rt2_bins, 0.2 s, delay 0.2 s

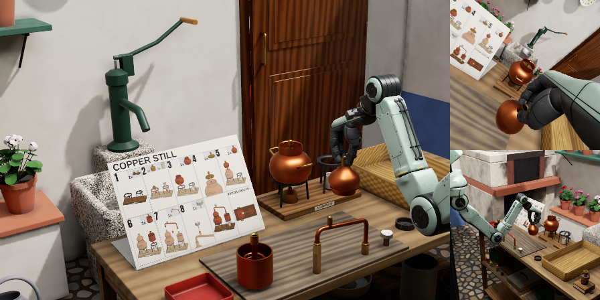R 500 424 1070, 1 -1 -100, 69 72 0, 10, tips 19 40 148, 31 70 149, 8 69 149, -13 52 68. Base. Camera -1153 192 1706, 88 32 -34, 33 -94 -3

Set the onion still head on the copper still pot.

0 147 157 155 129 126 132 255 128 128 128 128 128 128 128 128 128 128 128 128 128 128 128
